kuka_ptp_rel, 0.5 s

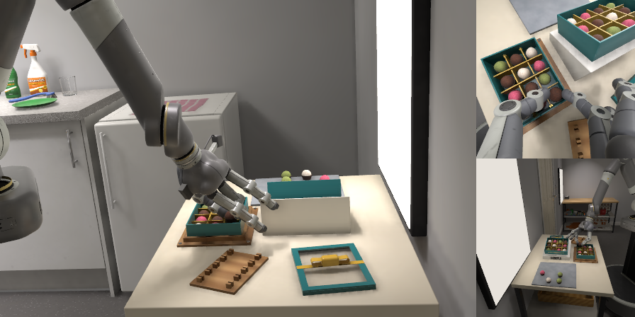R joints 35 24 18 134 95 16 -60, 555 -63 69, 50 20 -84, 47 -88 7, 21, tips 0 -23 176, 30 109 169, 0 22 178, -30 108 169. Torso joints 686. Base. Camera 167 -1112 515, 36 89 -28, 91 -40 -9

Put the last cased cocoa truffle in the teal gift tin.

PTP_REL {A1 -0.57, A2 -0.35, A3 -0.14, A4 0.50, A5 1.48, A6 0.01, A7 -1.01}
GRIP(19.9)
SET_thumb({thumb_x 0.0, thumb_y -4.9, thumb_z 1.8})
SET_middle({middle_x 0.0, middle_y 7.0, middle_z 1.8})
